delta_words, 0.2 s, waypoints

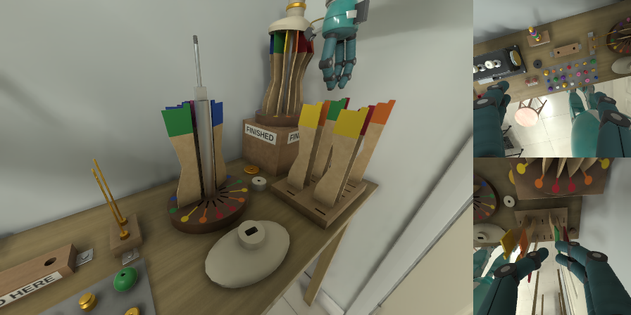R 231 11 413, 13 99 -9, 81 -5 58, 9, tips 0 -14 145, 12 12 146, -12 12 146. L -380 -72 24, 0 100 1, 95 0 33, 126, tips 0 75 145, 12 -74 147, -12 -74 147. Base. Head -19 27. Camera 1054, 0 45 89, 100 0 0

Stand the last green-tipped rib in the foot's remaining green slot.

R right 2 down 6 away 2 ccw 1 tipright 1 open 1t500501500i500500500m500499500 L right 0 B500500500 E500499
